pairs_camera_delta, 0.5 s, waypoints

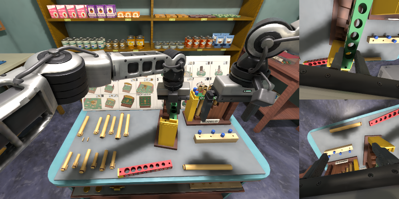R 215 49 367, 0 78 63, -100 0 0, 110. L 96 45 517, 12 78 61, 98 1 -21, 27. Base. Head 0 39. Camera 552, 0 -78 -63

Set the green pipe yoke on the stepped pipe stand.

R: rotation rx=+0.0 ry=+0.1 rz=-0.1 | L: position x=+0 y=+0 z=+0 rotation rx=+0.0 ry=+0.0 rz=+0.3 grip=+15 | base forward=+0 left=+0 turn_left=+0.0
